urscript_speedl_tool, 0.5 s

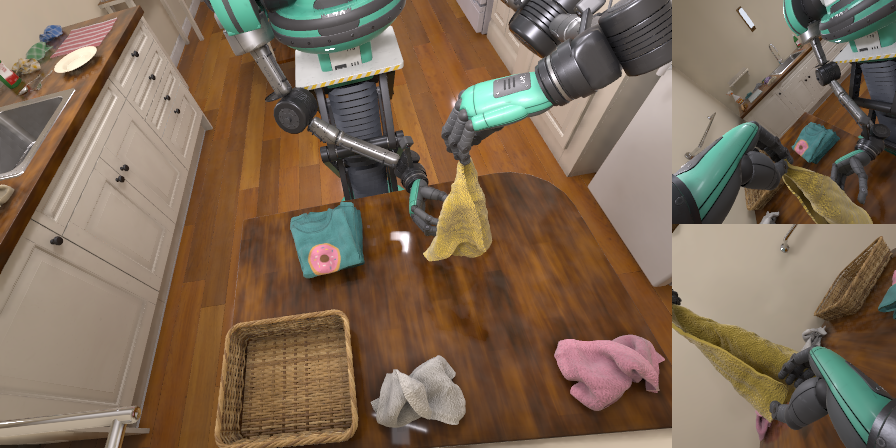R 128 635 412, 75 -12 -65, -66 -1 -75, 33, tips 15 23 124, 21 71 125, 4 71 125, -13 72 122, -27 73 109. L 126 392 383, -20 98 5, 95 21 -23, 0, tips 12 -51 120, 21 -54 125, 4 -57 127, -13 -49 122, -28 -50 110. Base. Camera 1556, -17 82 55, 98 20 0

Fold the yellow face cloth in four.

speedl(in_tool([0.000, 0.000, 0.000, 0.00, 0.00, 0.00]), a=5) # right
rq_move(168) # right
set_thumb([0.000, 0.000, 0.000]) # right
set_index([0.000, 0.000, 0.000]) # right
set_middle([0.000, 0.000, 0.000]) # right
set_ring([0.000, 0.000, 0.000]) # right
set_little([0.000, 0.000, 0.000]) # right
speedl(in_tool([0.000, 0.000, 0.000, 0.00, 0.00, 0.00]), a=5) # left
rq_move(255) # left
set_thumb([0.000, 0.000, 0.000]) # left
set_index([0.000, 0.000, 0.000]) # left
set_middle([0.000, 0.000, 0.000]) # left
set_ring([0.000, 0.000, 0.000]) # left
set_little([0.000, 0.000, 0.000]) # left
set_base([0.000, 0.000, 0.000])
